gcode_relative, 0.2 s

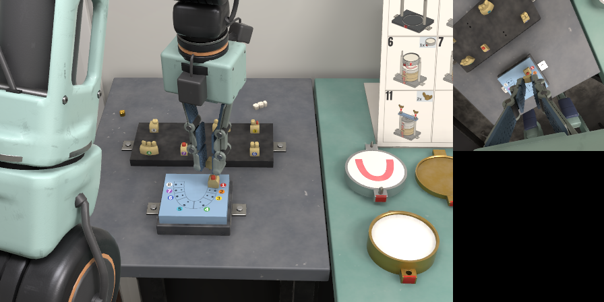R 440 -6 100, 0 0 -100, -9 -100 0, 15. Base. Camera -218 -236 701, 73 23 -65, 27 -96 -3

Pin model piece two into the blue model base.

G91 G1 X-8.9 Y-1.7 Z-7.1 A0.0 B0.0 C5.5 S8.6
